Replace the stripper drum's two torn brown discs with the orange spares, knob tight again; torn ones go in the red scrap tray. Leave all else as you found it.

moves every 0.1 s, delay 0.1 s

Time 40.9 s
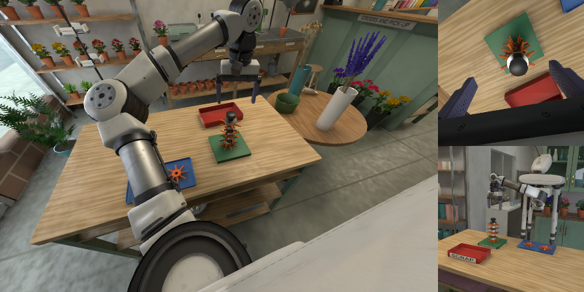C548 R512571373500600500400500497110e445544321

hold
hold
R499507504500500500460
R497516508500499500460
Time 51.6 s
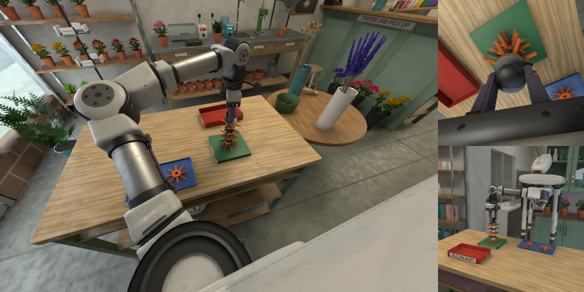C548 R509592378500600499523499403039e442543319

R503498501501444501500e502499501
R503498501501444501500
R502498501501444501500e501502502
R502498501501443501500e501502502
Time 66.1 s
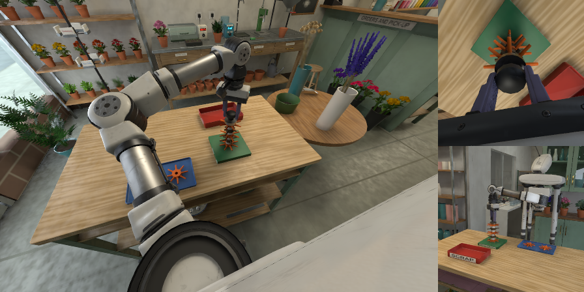C548 R509592378499600500404500528039e442551322

R501500500500455500500
R501500500501445500500
R502499500501444500500
R502499500501444500500
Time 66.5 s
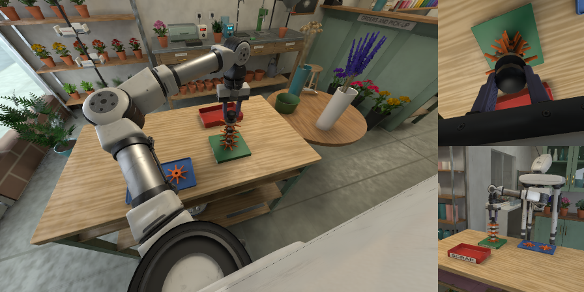C548 R509592378500600500412500452039e442547320

R502499500501444500500e503482494
R502499500501444500500e502490497
R502499500501444501500e501497499
R502499500501445501500e501498500
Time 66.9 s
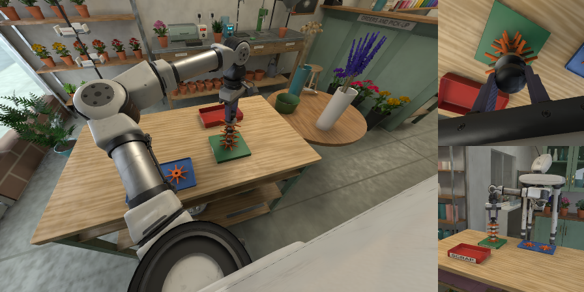C548 R509592378500600500474500403039e443543319

R502499500501445501500e501501501
R502499500501444501500
R502498500501444500500e502499501
R502498501501444501500e501500501
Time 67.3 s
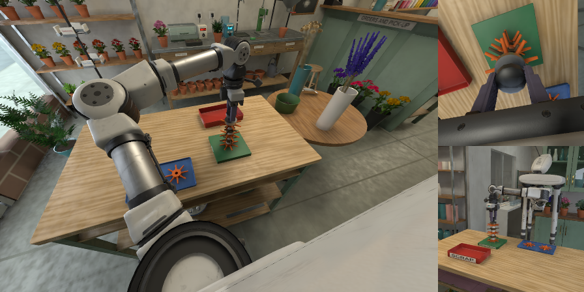C548 R509592378500600499543499410039e442542318

R502498501501444501500
R502498501501444501500e502499501
R502498501501444501500
R502498501501444501500e502501502
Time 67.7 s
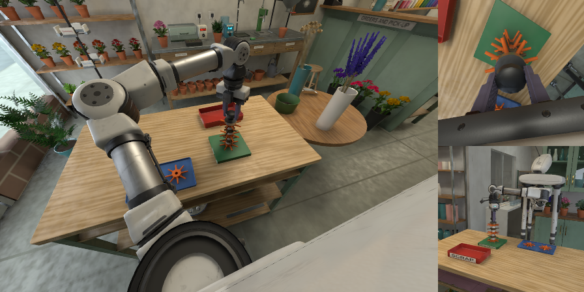C548 R509592377501600499595499468039e442542318

R502498501501444501500e501502502
R502498501501444501500
R501497501501444502500e503498501
R501497501501444502500
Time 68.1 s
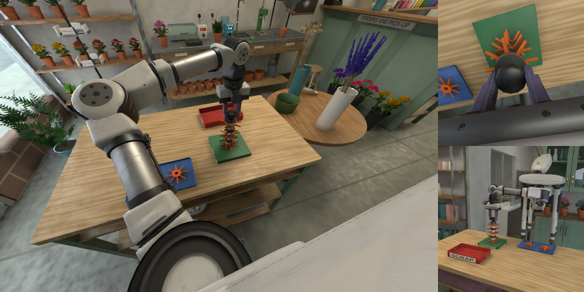C548 R509592378501600500589499546039e442543318

R501497501500444501500e503496500
R501497501500444501500e502500502
R501497501500445501500
R501497501500445501500e505489498
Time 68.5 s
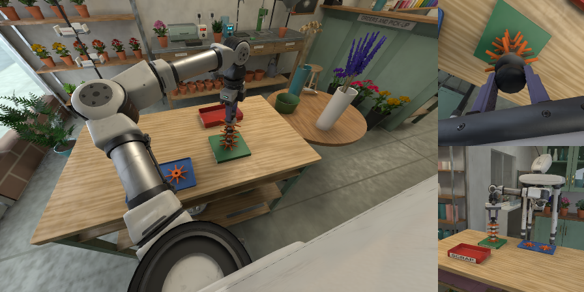C548 R510592378501600500528499596039e442542318

R501497501500448501500e503498501
R501497500500466501500
Re502503503
hold
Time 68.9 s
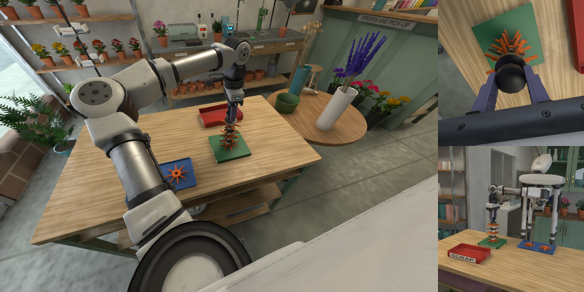C548 R510591378501600501479500598039e442542318

hold
R500497500499500501513
hold
hold
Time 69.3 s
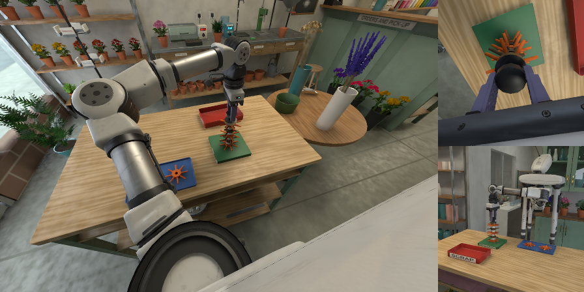C548 R509591378500600500479500598039e442542318

hold
hold
R500500500500500500500
R500500500500503500500
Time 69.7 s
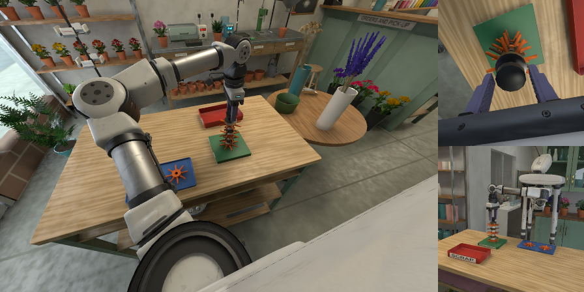C548 R510591378500600500479500598052e443542318

R500500500500522500500
R500500500500543500500
R500501500500554500500
R500500500499555500500
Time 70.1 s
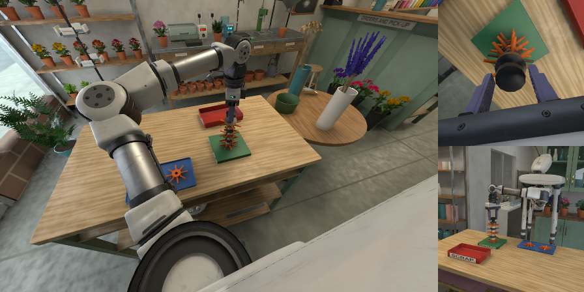C548 R510591378500600500529500596052e442545320

R500501500499555500500
R500500500500556500500e499516506
R500501500500556500500
R501500500500555500500e500503501
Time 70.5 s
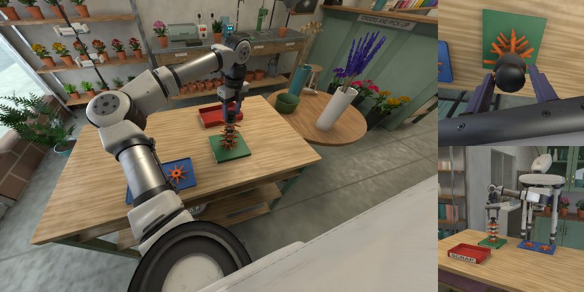C548 R510591378500600500589500545052e442552322

R500500500500555500500e500497499
R500500500500556500500
R499501500499556500500e500506502
R500501500499555500500e500498499
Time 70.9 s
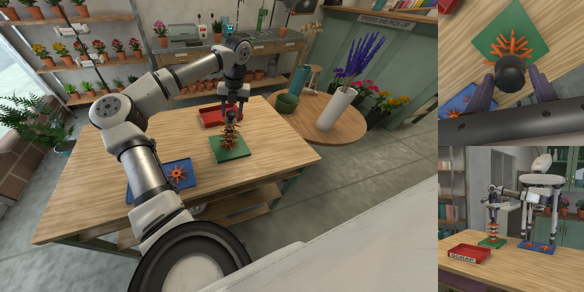C548 R510591378500600500594500467052e442552322

R500500500499555500500
R500499500500556500500
R500500500500556499500e500497499
R500501500499555499500
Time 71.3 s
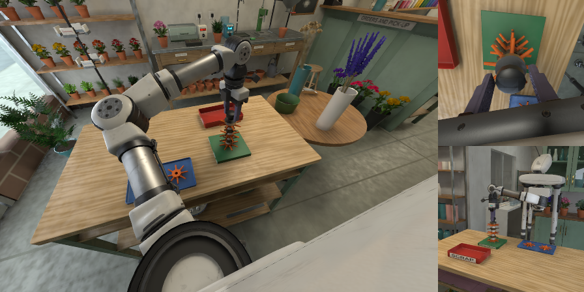C548 R510591378500600500541500409052e442552322

R500500500500555500500
R500501500500556500500e500499500
R500500500499556500500e500494498
R500499500499555500500
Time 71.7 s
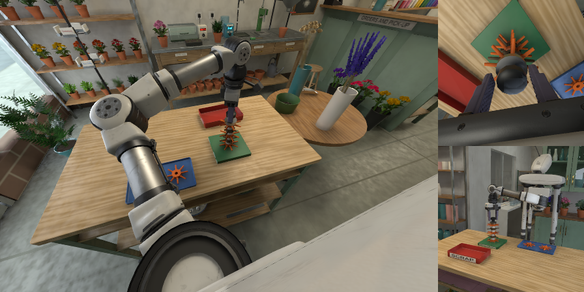C548 R509591378500600500463500407052e442551322

R500501500500555500500e501504502
R500501501500555500500e499497498
R500500500500556500500
R500500499499556500500
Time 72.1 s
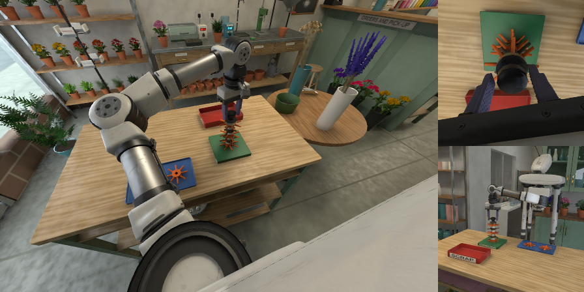C548 R509591378500600500408500462052e442552322

R500501500499556500500e500497499
R500500501500552500500
R500499500500533500500e500497499
hold
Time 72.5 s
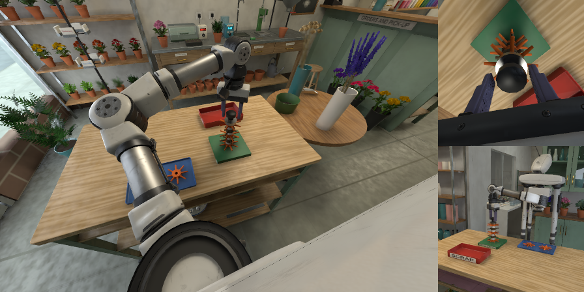C548 R510591378500600500404500529052e442552322

R500501500500502500500
R500500500500500500460
R500500500500500500460
R500500500500500500460
